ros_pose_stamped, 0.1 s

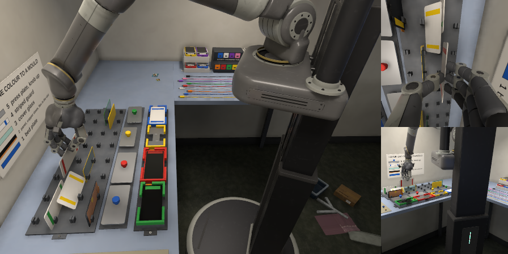R 681 285 124, 17 7 -98, 91 38 18, 0, tips 0 -11 176, 30 10 178, 0 10 178, -30 8 178. Base. Camera 82 784 712, 24 -77 -59, -95 -32 4
pose: {position: {x: 0.6805, y: 0.2851, z: 0.1238}, orientation: {x: 0.552, y: 0.829, z: 0.076, w: 0.052}}
gripper: {position: 0.0000}
thumb: {thumb_x: 0.0000, thumb_y: -0.0112, thumb_z: 0.1760}
index: {index_x: 0.0303, index_y: 0.0104, index_z: 0.1778}
middle: {middle_x: 0.0000, middle_y: 0.0096, middle_z: 0.1780}
ring: {ring_x: -0.0303, ring_y: 0.0084, ring_z: 0.1781}
base: {forward: 0.0000, left: 0.0000, turn_left: 0.000}

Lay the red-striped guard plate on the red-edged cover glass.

pose: {position: {x: 0.6701, y: 0.2798, z: 0.1606}, orientation: {x: 0.552, y: 0.828, z: 0.084, w: 0.057}}
gripper: {position: 0.0003}
thumb: {thumb_x: 0.0000, thumb_y: -0.0010, thumb_z: 0.1720}
index: {index_x: 0.0303, index_y: 0.0064, index_z: 0.1767}
middle: {middle_x: 0.0000, middle_y: 0.0055, middle_z: 0.1765}
ring: {ring_x: -0.0303, ring_y: 0.0024, ring_z: 0.1763}
base: {forward: 0.0001, left: 0.0000, turn_left: 0.000}
